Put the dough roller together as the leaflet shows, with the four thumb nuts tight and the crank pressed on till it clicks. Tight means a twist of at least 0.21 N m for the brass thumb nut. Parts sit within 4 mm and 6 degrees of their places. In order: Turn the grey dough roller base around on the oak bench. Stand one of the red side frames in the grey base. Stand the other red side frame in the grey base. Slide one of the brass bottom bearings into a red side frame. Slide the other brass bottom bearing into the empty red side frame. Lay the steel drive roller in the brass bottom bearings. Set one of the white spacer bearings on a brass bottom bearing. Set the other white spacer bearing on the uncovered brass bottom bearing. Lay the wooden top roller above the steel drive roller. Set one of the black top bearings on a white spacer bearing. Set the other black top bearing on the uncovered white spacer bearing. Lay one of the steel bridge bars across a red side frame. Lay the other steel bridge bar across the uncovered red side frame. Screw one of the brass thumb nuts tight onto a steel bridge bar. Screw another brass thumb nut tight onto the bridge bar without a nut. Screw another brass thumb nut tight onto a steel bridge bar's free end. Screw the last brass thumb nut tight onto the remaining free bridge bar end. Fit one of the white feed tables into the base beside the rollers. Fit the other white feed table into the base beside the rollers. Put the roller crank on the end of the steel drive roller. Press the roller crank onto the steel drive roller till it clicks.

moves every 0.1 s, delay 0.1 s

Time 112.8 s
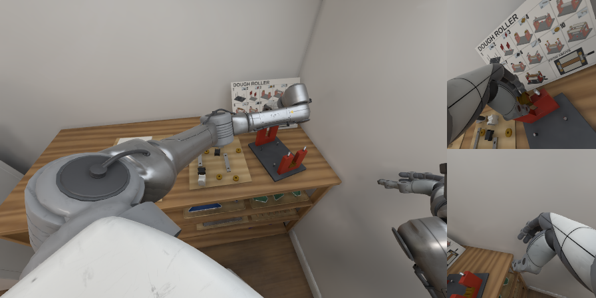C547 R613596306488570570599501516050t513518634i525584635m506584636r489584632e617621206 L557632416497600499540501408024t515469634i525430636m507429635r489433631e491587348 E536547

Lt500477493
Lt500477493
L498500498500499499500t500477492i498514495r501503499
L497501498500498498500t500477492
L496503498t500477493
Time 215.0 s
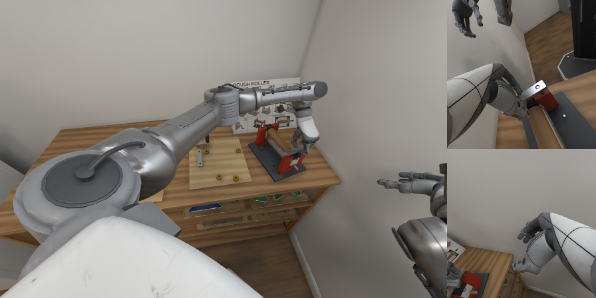C547 R613596306488570570599501516050t513518634i525584635m506584636r489584632e617621206 L577632367498600502460498592004t517463622i519433623m507452568r489453560e495569352 E536547

L499504499t502468482
L498504499t502468482
L498504499t502468482
L498504498t502468482
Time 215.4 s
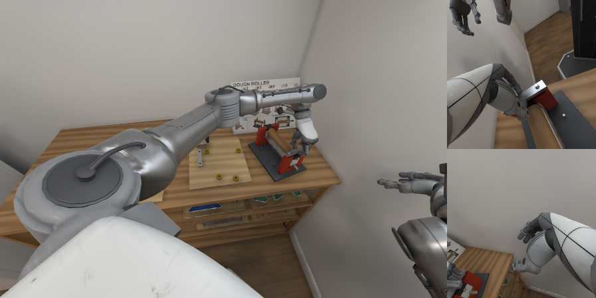C547 R613596306488570570599501516050t513518634i525584635m506584636r489584632e617621206 L577634367498600502460498592004t517463622i519433623m507452568r489453560e495570352 E536547

L499504498t502468482
L499504499t502468482
L498503499t502468482
Lt502468482
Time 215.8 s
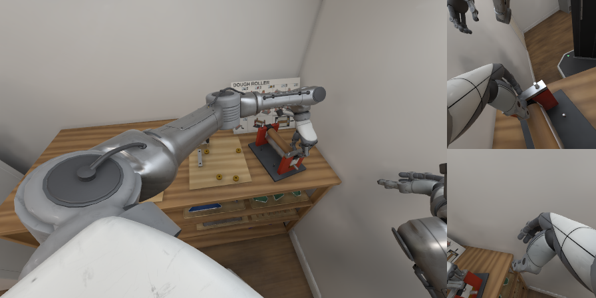C547 R613596306488570570599501516050t513518634i525584635m506584636r489584632e617621206 L578637367498600502460498592004t517463622i519433623m507452568r489453560e496571351 E536547

Lt502468482
Lt502468482
Lt502468482
L499498499t502468482
Lt501473487i505526486
L499499499t500489496i502511496
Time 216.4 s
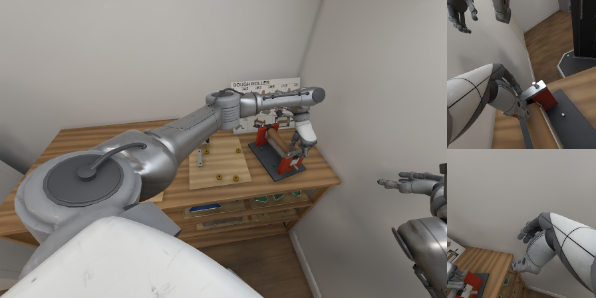C547 R613596306488570570599501516050t513518634i525584635m506584636r489584632e617621206 L577637367498600502460498592004t517463622i519433623m507452568r489453560e496572351 E536547

L498500499t500501500i499500500
Li500499500
hold
Lt500500499i500499500
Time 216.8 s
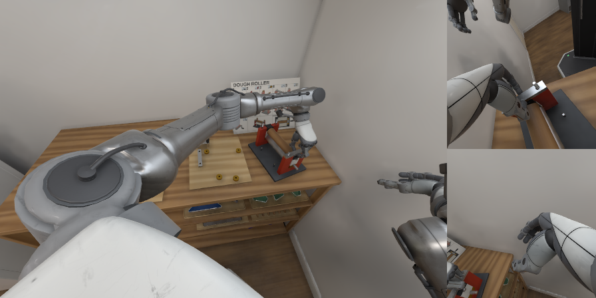C547 R613596306488570570599501516050t513518634i525584635m506584636r489584632e617621206 L578637367498600502460498592007t517465623i518431623m507452568r489453560e496572351 E536547

L499499499t500502500i500498500
L499492499t499508500i499493500m500501503r500501503
L497484499500499499500t499509500i499492500m500501506r500502506
L487476501500496499500t499505500i499495500m500500506r500503507e482489512
L475473503500493500500i499500500m500500507r500502507
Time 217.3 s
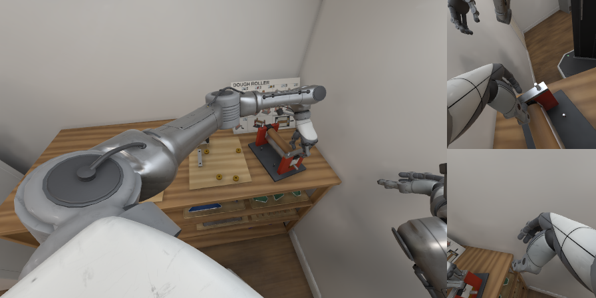C547 R613596306488570570599501516050t513518634i525584635m506584636r489584632e617621206 L577634367498600502459498591016t516472622i518425623m507453571r489455563e495571352 E536547

L460474506500489500500i500502500m499500506
L449479508499486499500r500500503
L441485510499483499500m500500502e428493515
L438490511499481500500m500500501
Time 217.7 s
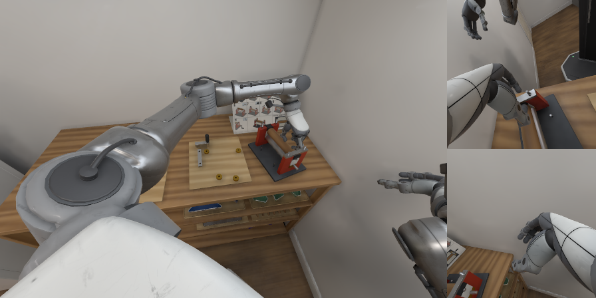C547 R613596306488570570599501516050t513518634i525584635m506584636r489584632e617621206 L561624370499600502444498583017t516473622i517425623m506453579r489457571e465565361 E536547

L436497511499479500500m500500501
L437502510499477500500
L437508510499476500500e430493491
L438511510499476499500e433490486
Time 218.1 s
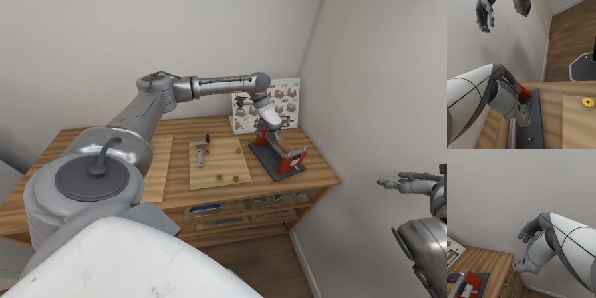C547 R614596306488570570599501516050t513518634i525584635m506584636r489584632e617621206 L536623374499600501422498562017t516473622i517425623m507453580r489457571e434562360 E536547

L437514511499476499500
L438514510500475500500
L440516509500476500500
L443518509500478500500
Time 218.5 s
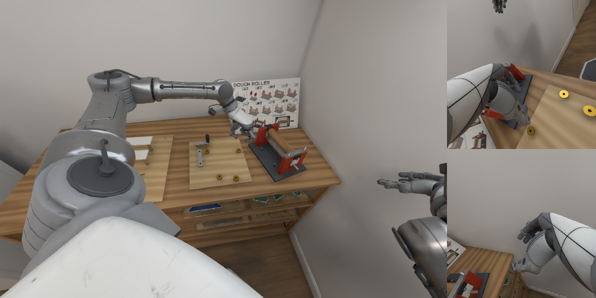C547 R614596307488570570599501516050t513518634i525584635m506584636r489584632e618621206 L513629378499600500406499535017t516473622i517425623m507453580r489457571e414558353 E536547

L446523509500481500500
L450527508500484500500
L454531507500487500500e480495486
L457533506500488500500
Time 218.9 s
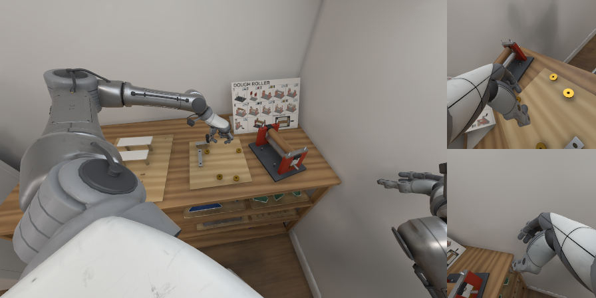C547 R614596307488570570599501516050t513518634i525584635m506584636r489584632e618621206 L489640383500600500400500506017t516473622i517425623m507453580r489457571e396553342 E536547

L458534506500489500500
L458534506501489500500
L463530506501490500500
L470524504501492501500
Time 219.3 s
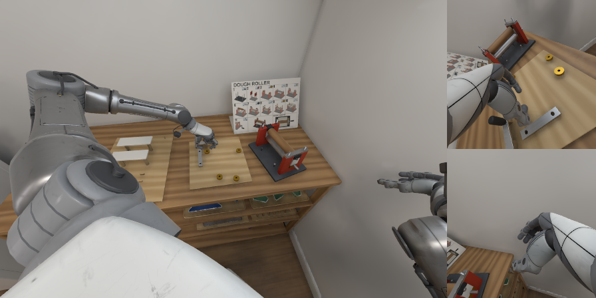C547 R614596307488570570599501516050t513518634i525584635m506584636r489584632e618621206 L471654386500600500401500489017t516473622i517425623m507453580r489457571e391554338 E536547

L482514502500496501500
hold
hold
L501498498501500500500
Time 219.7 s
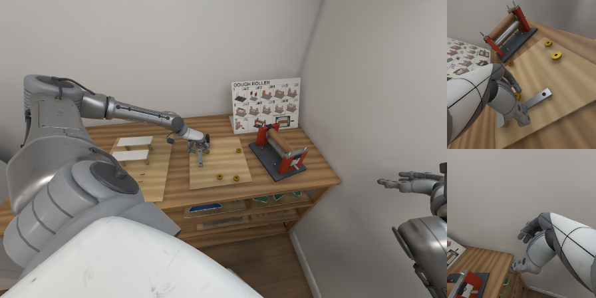C547 R614596307488571570599501516050t513518634i525584635m506584636r489584632e618621206 L465659387500600499401500484017t516473622i517425623m507453580r489457571e390555337 E536547

hold
hold
L501507499
L502515499
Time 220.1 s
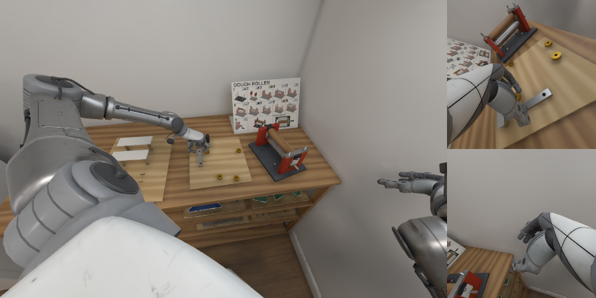C547 R614596307488571570599501516050t513518634i525584635m506584636r489584632e618621207 L465659387500600500401500484017t516473622i517425623m507453580r489457571e390555337 E536547

L502520499
L500519499500500500500
L500517498
L500512498
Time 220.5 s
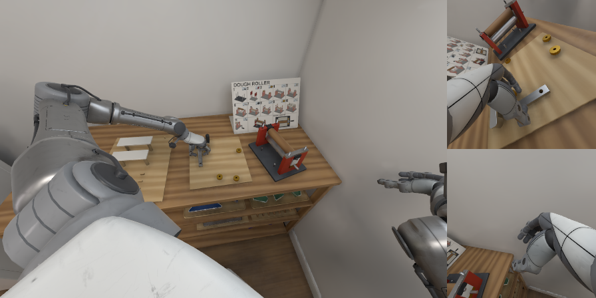C547 R614596307488571570599501516050t513518634i525584635m506584636r489584632e618621206 L465666387500600500401500484017t516473622i517425623m507453580r489457571e391561338 E536547

L501506498
hold
hold
L500500499t500498500i500501501
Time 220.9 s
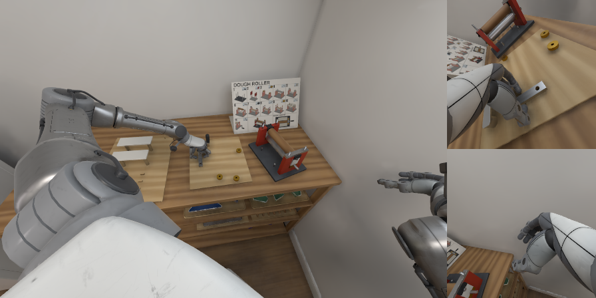C547 R614596307488570570599501516050t513518634i525584635m506584636r489584632e618621207 L465670387500600500401500484017t516473622i517425623m507453580r489457571e392564338 E536547

Lt501495500i500504501
hold
L499501499t501495500i501505500
Lt501495500i501505500
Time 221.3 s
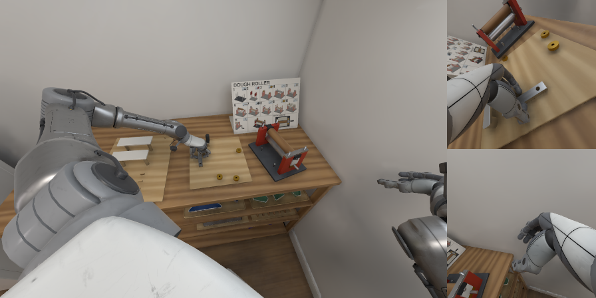C547 R614596307488570570599501516050t513518634i525584635m506584636r489584632e618621207 L466670387500600500401500484012t516469622i518428624m507453580r489457571e392564338 E536547

Lt500499500i500505500
Lt500501500i500505501
Lt500498500i499500500
Lt501485495i502512494m500500498r500500499
Lt503473489i505523487m500500496r500500497
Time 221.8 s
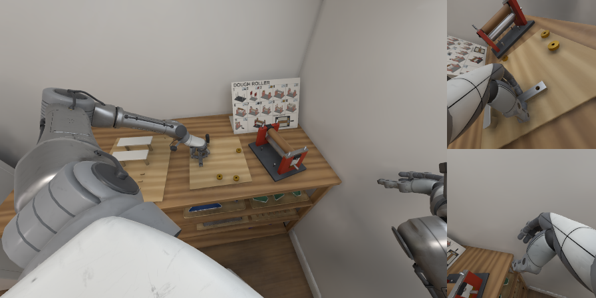C547 R614596307488570570599501516050t513518634i525584635m506584636r489584632e618621207 L465670387500600500401500484007t517466622i518432623m507453580r489457571e392564338 E536547

Lt504467483i507530480
L500498498t504468484i507530481m500500497r500500497
L500491498t504468484m500500497r500500497
L501481499500499500500t504468484m500500497r500500497e499486501
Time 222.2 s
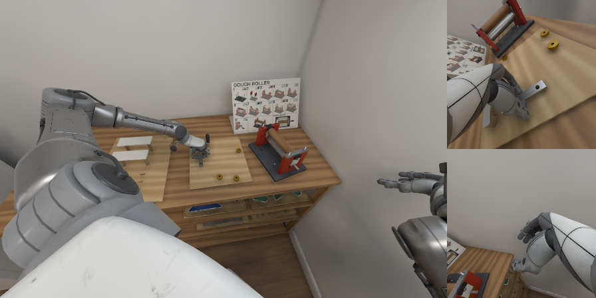C547 R614596307488571570599501516050t513518634i525584635m506584636r489584632e618621207 L465670387500600500401500484004t517463622i518433622m507453575r489457567e392564338 E536547

L508467502500496500500t504468483m500500497r500499497e499476502
Re500500500 L518457503500492500500t504468483m500500497r500499497
L528451506500487500500t504468483m500500497r500499497
L534448509500483500500t504468483m500500497
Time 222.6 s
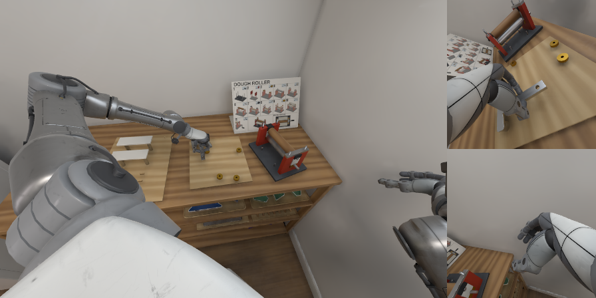C547 R614596307488570570599501516050t513518634i525584635m506584636r489584632e618621207 L470657388500600500403500476003t517463622i518433623m507453571r489456563e391555338 E536547

L539451509500480499500t504468483m500499498r500499498
L542452510500478499500t504468483m500499498
L543457511500476499500t504468483m500499499r500498499
L544462512501475500500t504468483
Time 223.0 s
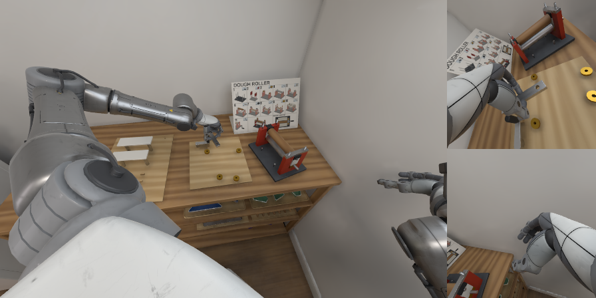C547 R614596307488571570599501516050t513518634i525584635m506584636r489584632e618621206 L486637393500600499413499450004t518463622i518433623m507452568r489455561e393552340 E536547

L545470512501473500500t504468483
L545476512501471500500t504468483
L545481512500469499500t503468483i507531480
L546483512500469500500t503469483
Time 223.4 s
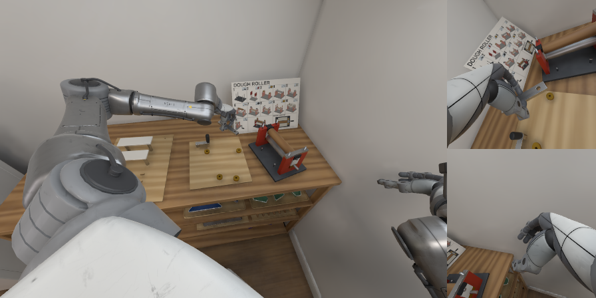C547 R614596307488571570599501516050t513518634i525584635m506584636r489584632e618621206 L503626399500600500439500421004t518462622i518432623m507452568r489453560e403561346 E536547

L546484511501469500500t503469483
L547485511501469501500t503469483
L548488512500469501500t503469483
L551492512500469501500t503469483
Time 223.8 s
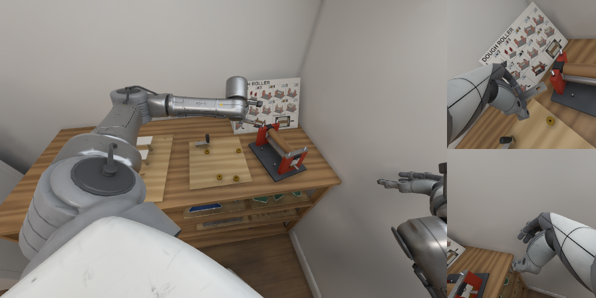C547 R614596307488571570599501516050t513518634i525584635m506584636r489584632e618621206 L522620405500600500479500402004t518462622i518432623m507452568r489453560e425571355 E536547

L554499513500471501500t503469483
L556505514501472501500t503469483
L556511513501474500500t503469483
L551515512501477500500t503469483
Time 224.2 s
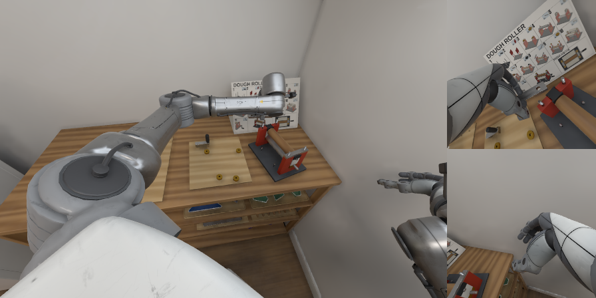C547 R614596306488571570599501516050t513518634i525584635m506584636r489584632e617621206 L543620411500600499521499402004t518462622i518432623m507452568r489453560e458577359 E536547

L535518507501484501500t503469483e562501485
L517517503501492501500t503469483
L504511500501497500500t503469483
Lt503469483
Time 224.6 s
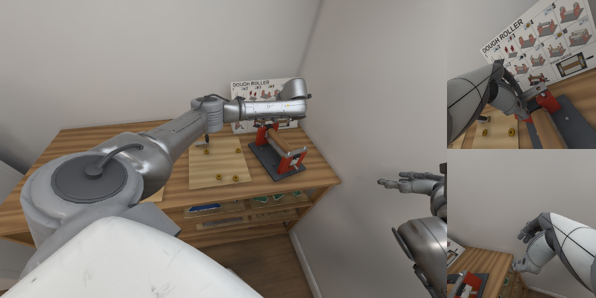C547 R613596306488570570599501516050t513518634i525584635m506584636r489584632e616621206 L556627415499600500539500408004t518462622i518432623m507452568r489453560e482578354 E536547

Lt503469483
Lt503469483
Lt503469483
Lt503469483
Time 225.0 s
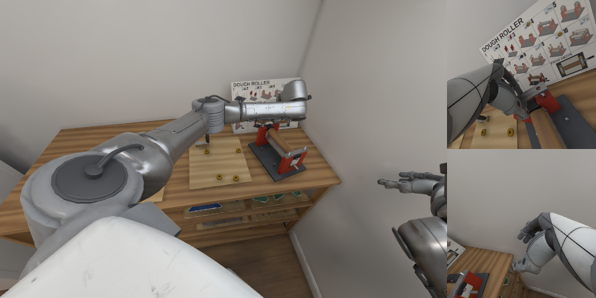C547 R613596306488570570599501516050t513518634i525584635m506584636r489584632e617621206 L556628415500600500540500408004t518462622i518432623m507452568r489453560e484578354 E536547

L499499499499500499500t503468483
L498499498498499497500t503468483
L498498497498498496500t503469483
L498499497498497496500t503469482
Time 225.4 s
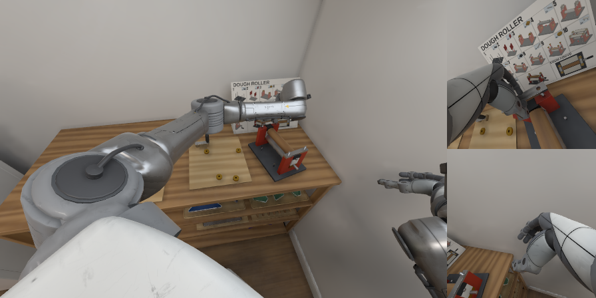C547 R613596306488570570599501516050t513518634i525584635m506584636r489584632e617621206 L556628415502600499540498409004t518462622i518432623m507452568r489453560e483579354 E536547

L499500497499498496500t503468482
L499502498499499498500t503468482
L499503499t503469483
L499503499t503469483
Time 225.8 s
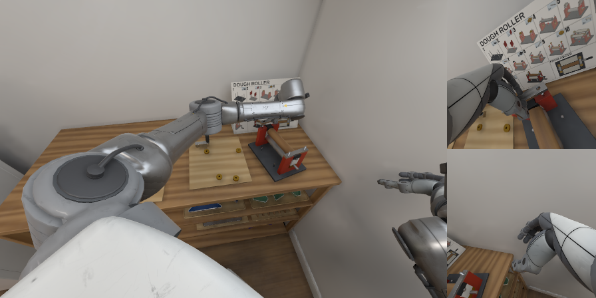C547 R613596306488570570599501516050t513518634i525584635m506584636r489584632e617621206 L556629414506600497543495410004t518462622i518432623m507452568r489453560e482580354 E536547

L499503498t503469482
L499503498t503468482
L499504499t503468482
L499504499t503469483
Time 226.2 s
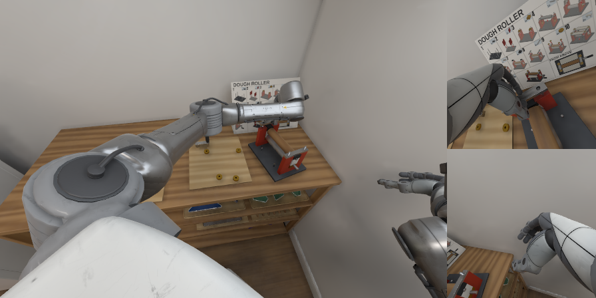C547 R613596306488570570599501516050t513518634i525584635m506584636r489584632e617621206 L556631414506600497543495410004t518462622i518432623m507452568r489453560e482581354 E536547

L499504499t503469482
L499504499t503469482
L499504499500500499500t503469482
L499504499t503469482
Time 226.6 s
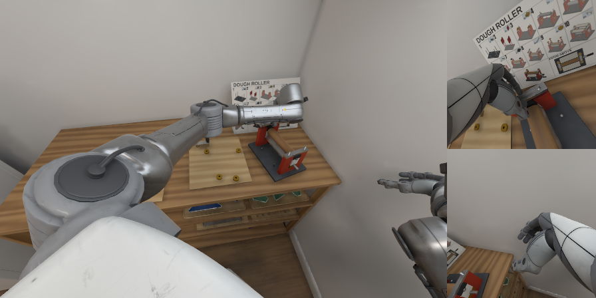C547 R613596306488570570599501516050t513518634i525584635m506584636r489584632e617621206 L556633414506600497543495410004t518462622i518432623m507452568r489453560e482582353 E536547

L499504499t503469482
L499504499t503469482
L499504499t503469482
L499504499t503469482
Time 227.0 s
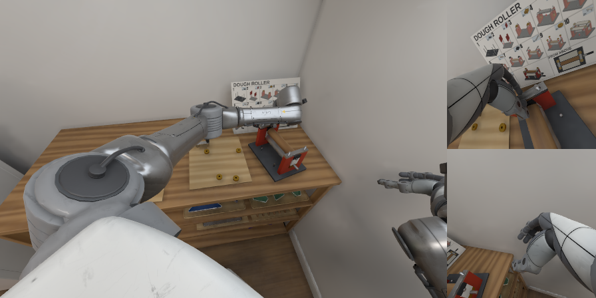C547 R613596306488570570599501516050t513518634i525584635m506584636r489584632e617621206 L556635414507600497543494410004t518462622i518432623m507452568r489453560e482583353 E536547

Lt502469482
L499500499t502469482
Lt502469482
Lt502469482
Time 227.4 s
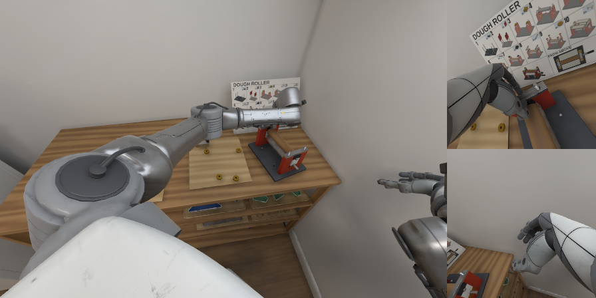C547 R613596306488570570599501516050t513518634i525584635m506584636r489584632e617621206 L556636414507600497542494410004t518462622i518432623m507452568r489453560e482584353 E536547

Lt502469482
L499500499t500483493i503518492
L499501499t500499500i500501500
Lt500501500i500499500
Li500499500
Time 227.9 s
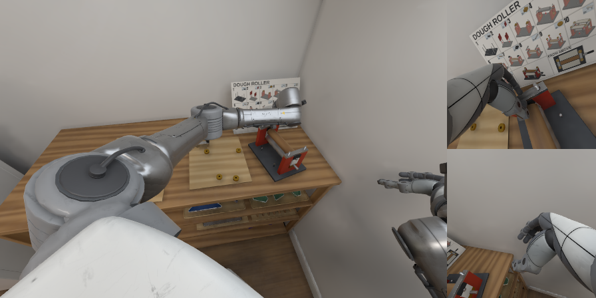C547 R614596307488570570599501516050t513518634i525584635m506584636r489584632e617621207 L556637414507600497542494410006t517464622i518431623m507452568r489453560e483584353 E536547

Li500499500
Lt500501500i500499500
L499494499t499505500i499495500m500500501
L499485499t498510499i499492500m500501506r500502505
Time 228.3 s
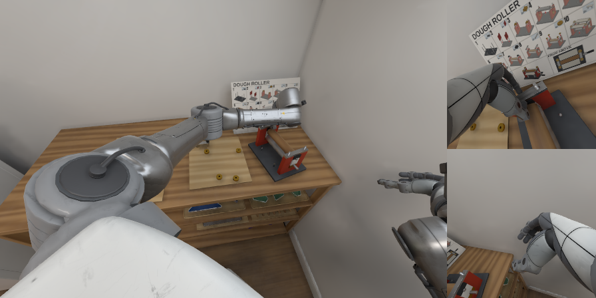C547 R614596306488570570599501516050t513518634i525584635m506584636r489584632e617621206 L556637414507600497542494410008t517465622i518430623m507452568r489453560e483584352 E536547

L499474499t499507500i499494500r500503507
L499466499i500499500m500500507r500503507e502482506
L498470499i500502500m500500506r500501505
L499483499m500500505r500500504
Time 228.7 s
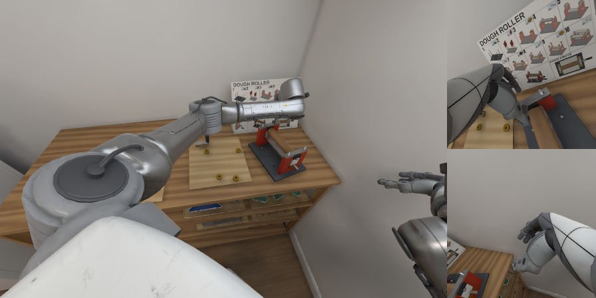C547 R613596306488570570599501516050t513518634i525584635m506584636r489584632e617621206 L556626414507600497542494410018t516473622i517424623m507453576r489457568e482580354 E536547

hold
L499499499
Lm500500501
Lt500501501i500499502
Lt498506506i500491508m499499512
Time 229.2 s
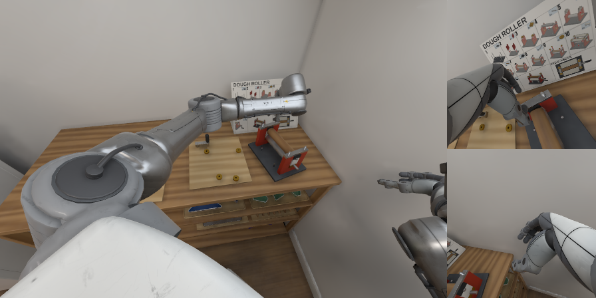C547 R613596306488570570599501516050t513518634i525584635m506584636r489584632e617621206 L556624414507600497543494410018t516473622i517425623m507453580r489456571e481578355 E536547

L499499499t496519512i502477513m498488535
Lt494530510i506469509m499457550
Lt495527504i507479503m499444540
Li506488498m502451516
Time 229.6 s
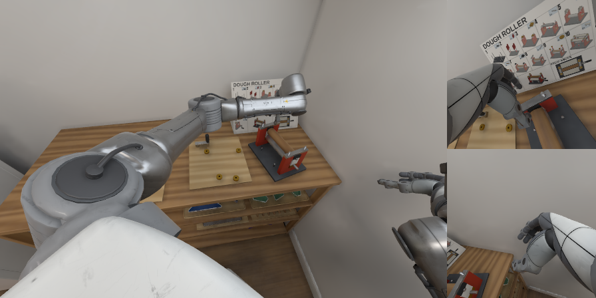C547 R613596306488570570599501516050t513518634i525584635m506584636r489584632e617621206 L556624414507600497542494410072t510498636i521394637m505426628r489456571e482578355 E536547

Lt499508498m502473502
hold
hold
L487501494501503501500t501495501i500501500m500505500
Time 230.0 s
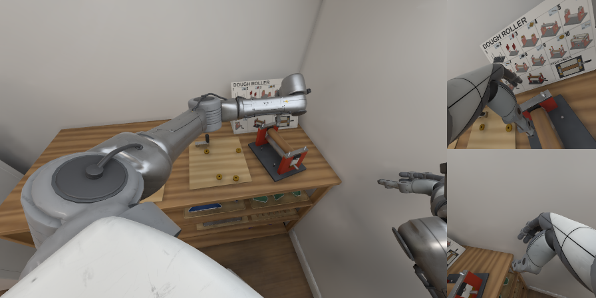C547 R613596306488570570599501516050t513518634i525584635m506584636r489584632e617621206 L556624414507600497542494410103t509510633i525389635m507388635r489456571e481578355 E536547

L474505489501507501500t501491501i500505500m500510500
L459510484501511502500t502489501i500507500m500512500
L452514482501513502500t502490500i501505499m500511500
L451519481501514502500t502491500i501503498m500510500e440510501
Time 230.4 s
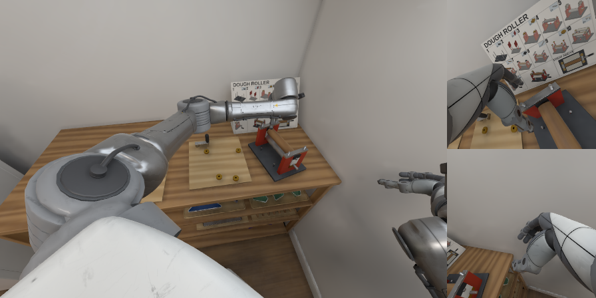C547 R613596306488570570599501516050t513518634i525584635m506584636r489584632e617621206 L547626410505600498535496406088t510501634i525397637m507397635r489456571e469581357 E536547

L455523481501514502500t501491500i500504499m500510500e444507498
L461529483500512502500t502491500i500507500m500510500
L466534485500510502500t502491500i500509500m500511500
L472538488500508501500t501491500i500510500m500510500
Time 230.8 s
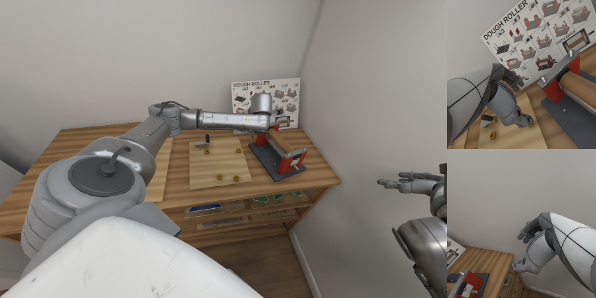C547 R614596307488570570599501516050t513518634i525584635m506584636r489584632e618621206 L530636403502600500516499401066t512489634i525403636m507410635r489456571e446585356 E536547

L476539490501506501500t501491500i500510500m500505500
L481535492501504501500t500498500i500510500m500503500e483512491
L485527493500503500500t500498500i500505500e488508494
L492515496500502500500t500501500
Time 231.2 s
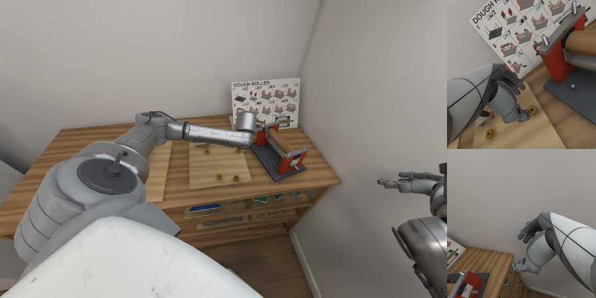C547 R614596307488570570599501516050t513518634i525584635m506584636r489584632e618621206 L520652399500600500507500400045t514479634i526417636m507419635r489456571e435591351 E536547

L497505497t501490498i500505499m500505499r500500499
Lt500499500i500502500m500501500r501500500
L500499499t500500501i500501500m500499500r500500501
Lt499503500r500500501
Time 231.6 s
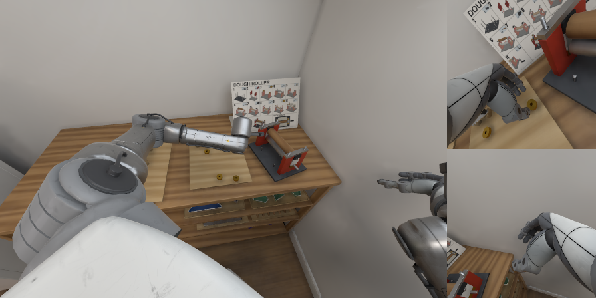C547 R614596307488570570599501516050t513518634i525584635m506584636r489584632e618621206 L517655398500600500505500400038t514476634i526421636m507422635r489456571e432592351 E536547

hold
hold
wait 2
L500507499
L500515499
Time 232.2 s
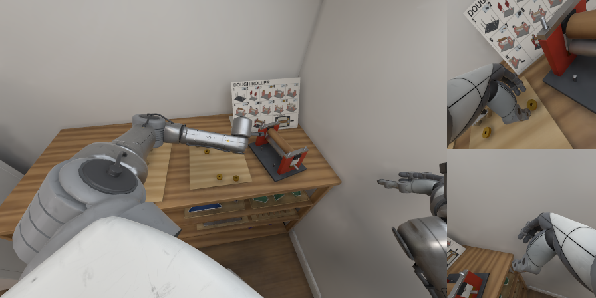C547 R614596307488570570599501516050t513518634i525584635m506584636r489584632e618621206 L518656398500600500505500400041t514478634i526421636m507421635r489456572e433592351 E536547

L500520499
L500518499500500499500
L499515499
L499512499
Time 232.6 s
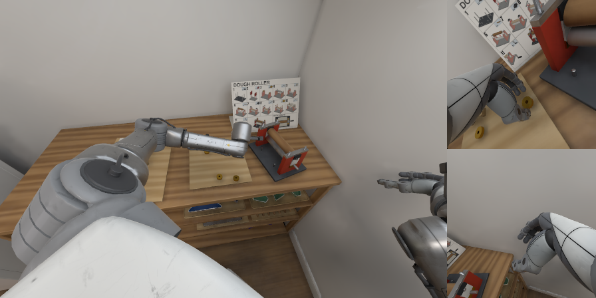C547 R614596307488571570599501516050t513518634i525584635m506584636r489584632e618621206 L518663398500600500505500400041t514478634i526421636m507421635r489456572e434596349 E536547

L500506499
hold
L500499499
hold
